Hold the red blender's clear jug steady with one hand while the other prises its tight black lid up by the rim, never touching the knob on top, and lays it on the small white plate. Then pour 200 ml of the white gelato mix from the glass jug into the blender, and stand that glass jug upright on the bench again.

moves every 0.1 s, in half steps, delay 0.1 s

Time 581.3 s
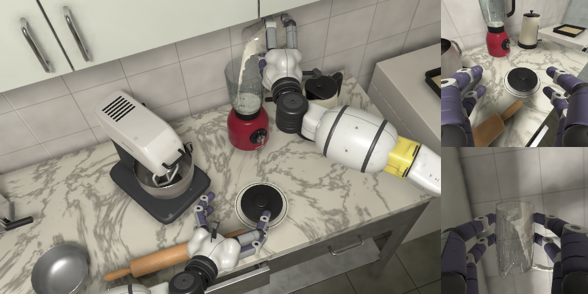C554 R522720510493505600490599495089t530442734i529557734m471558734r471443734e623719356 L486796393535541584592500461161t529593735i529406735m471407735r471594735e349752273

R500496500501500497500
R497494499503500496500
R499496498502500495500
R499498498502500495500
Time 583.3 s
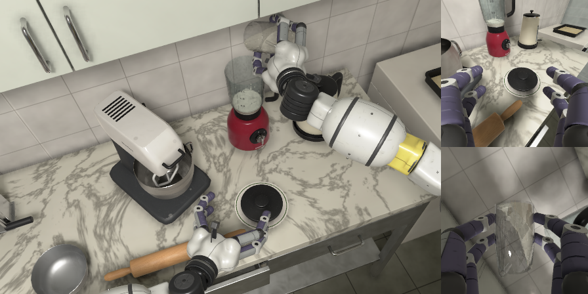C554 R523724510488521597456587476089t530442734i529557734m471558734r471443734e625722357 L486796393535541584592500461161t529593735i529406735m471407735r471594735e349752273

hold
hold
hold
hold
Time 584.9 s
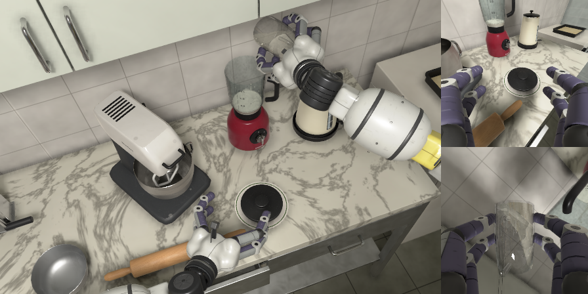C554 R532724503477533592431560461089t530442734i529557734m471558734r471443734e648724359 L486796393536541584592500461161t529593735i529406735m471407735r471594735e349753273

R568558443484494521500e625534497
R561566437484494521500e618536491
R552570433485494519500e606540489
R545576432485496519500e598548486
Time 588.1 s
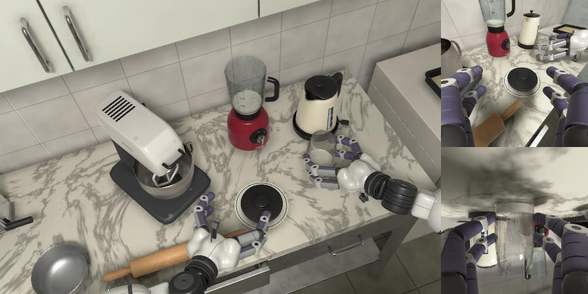C554 R564817458448542575418500443097t530438734i529561735m471562734r471439735e713783341 L486796393535541584592500461161t529593735i529406735m471407735r471594735e349752273

Rt500490500i500511500m500511500r500489500
Rt500497500m500505500r500495500
Ri500501500
Rm500499500
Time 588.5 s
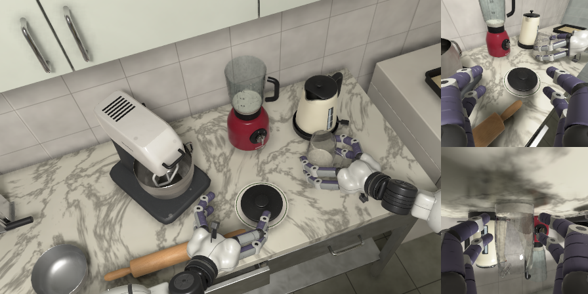C554 R564817458448542575418500443122t530426734i529573735m471574735r471426735e713784341 L486796393535541584592500461161t529593735i529406735m471407735r471594735e349752273

R501500497
R505500493
R512498483
R518496473
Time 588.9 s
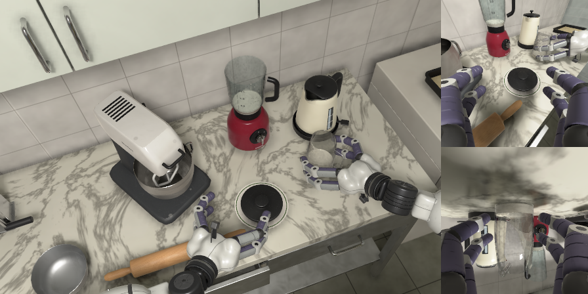C554 R565817457448542575418500443121t530426735i529574735m471574735r471426735e713784341 L486796393535541584592500461161t529593735i529406735m471407735r471594735e349752273

R526492458e537490475
R539488443e550488465
R548482430e560486455
R555482422e566482448
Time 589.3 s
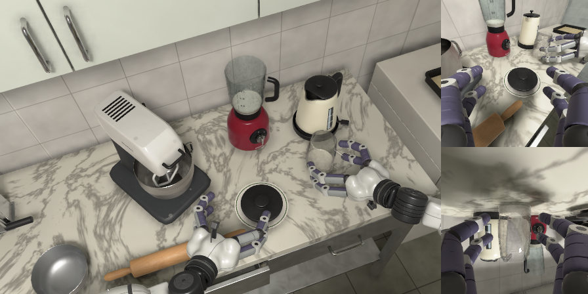C554 R571815449449541575418500443121t530426735i529574735m471573735r471426735e721783335 L486796393536541584592500461161t529593735i529406735m471407735r471594735e349752273

R553480425r500501500e563480447
R547482433e557484448
R536486447e542484459
R525490464
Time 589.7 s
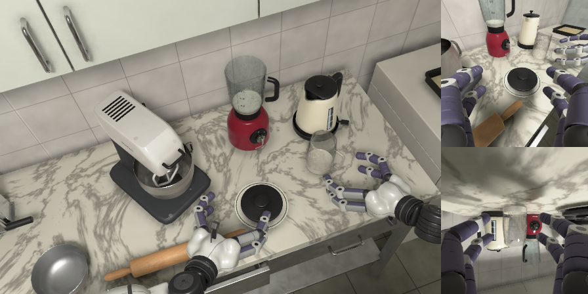C554 R583811431449541575417500444121t530426735i529574735m471573735r471427735e736779322 L486796393536540584592500461161t529593735i529406735m471407735r471594735e349752273

R513496480
R504496494
hold
hold
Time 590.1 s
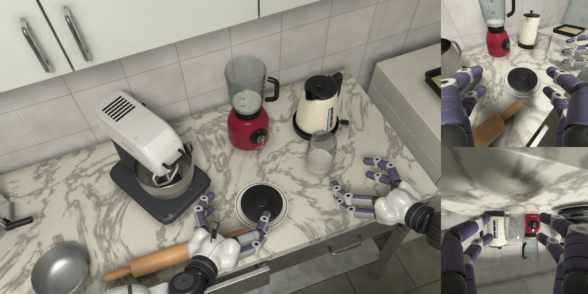C554 R586810427449542575418500443121t530426735i529574735m471573735r471427735e738779320 L486796393535541584592500461161t529593735i529406735m471407735r471594735e349753273

hold
hold
R500500500
hold
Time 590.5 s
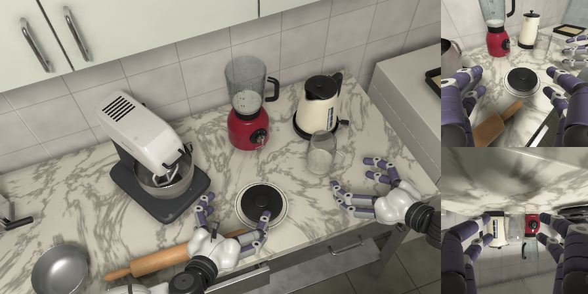C554 R586810427448542575418500443121t530426735i529574735m471573735r471427735e738778320 L486796393535541584592500461161t529593735i529406735m471407735r471594735e349753273

hold
hold
hold
hold
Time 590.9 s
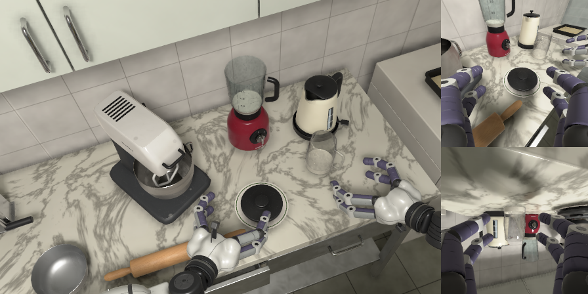C554 R586810427448542575418500443121t530426735i529574735m471573735r471427735e738778320 L486796393535541584592500461161t529593735i529406735m471407735r471594735e349753273

hold
hold
hold
hold
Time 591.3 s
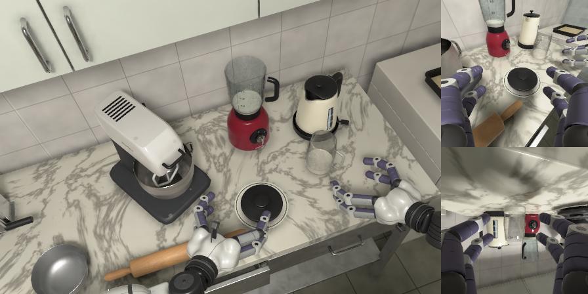C554 R586810427448542575418500443121t530426735i529574735m471573735r471427735e738778320 L486796393535541584592500461161t529593735i529406735m471407735r471594735e349753273

hold
hold
hold
hold
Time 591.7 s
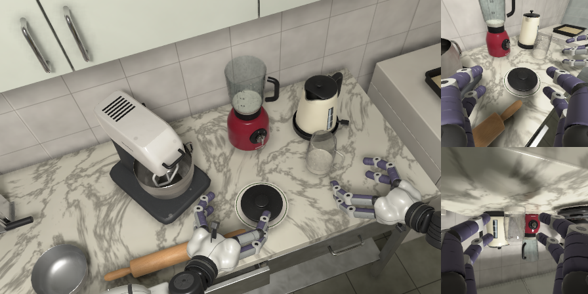C554 R586810427448542575418500443121t530426735i529574735m471573735r471427735e738778320 L486796393535541584592500461161t529593735i529406735m471407735r471594735e349753273

done
